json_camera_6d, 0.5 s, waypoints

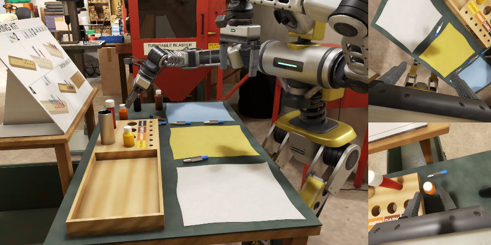R -213 -77 1144, -56 79 24, -12 -37 92, 46. L 152 -155 856, 1 93 37, -55 -31 77, 110. Base. Camera 453, -1 -93 -37
{"right": {"position": [-0.213, -0.077, 1.144], "rotation": [-0.821, -0.486, -0.300, -0.119, -0.368, 0.922], "gripper": 0.046}, "left": {"position": [0.152, -0.155, 0.856], "rotation": [-0.833, 0.214, -0.510, -0.553, -0.308, 0.774], "gripper": 0.110}, "base": [0.000, 0.000, 0.000]}

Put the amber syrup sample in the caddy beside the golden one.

{"right": {"position": [-0.241, -0.038, 1.157], "rotation": [-0.815, -0.493, -0.304, -0.118, -0.372, 0.920], "gripper": 0.046}, "left": {"position": [0.152, -0.155, 0.856], "rotation": [-0.833, 0.214, -0.510, -0.553, -0.308, 0.774], "gripper": 0.110}, "base": [0.000, 0.000, 0.000]}
